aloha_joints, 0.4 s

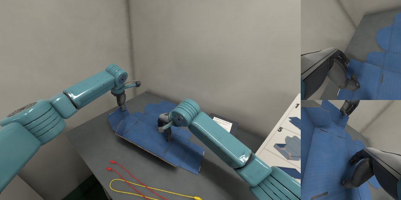R joints 73 10 -53 85 33 -80 30, 626 1 817, 1 1 -100, 90 43 1, 62, tips 15 8 124, 21 85 125, 4 85 125. L joints 98 20 -70 52 53 -88 59, 715 226 868, -19 -11 -98, -83 -51 22, 23, tips 16 -19 106, 17 -71 107, 6 -43 75. Torso joints 168. Base. Head 8 31. Camera 218 12 1243, 85 11 -52, 13 -99 0
[1.718, 0.354, -1.222, 0.912, 0.924, -1.530, 1.033, 0.24, 0.016, -0.019, 0.106, 0.017, -0.071, 0.107, 0.006, -0.043, 0.075, 1.271, 0.166, -0.932, 1.489, 0.584, -1.400, 0.519, 0.65, 0.015, 0.008, 0.124, 0.021, 0.085, 0.125, 0.004, 0.085, 0.125, 0.168, 0.000, 0.000, 0.000, 0.135, 0.547]

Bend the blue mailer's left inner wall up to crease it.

[1.666, 0.195, -1.296, 0.735, 0.786, -1.343, 1.105, 0.26, 0.016, -0.019, 0.106, 0.016, -0.074, 0.107, 0.006, -0.043, 0.075, 1.239, 0.172, -0.948, 1.477, 0.566, -1.370, 0.522, 0.69, 0.018, 0.006, 0.124, 0.021, 0.085, 0.125, 0.003, 0.090, 0.127, 0.168, 0.000, 0.000, 0.000, 0.134, 0.548]
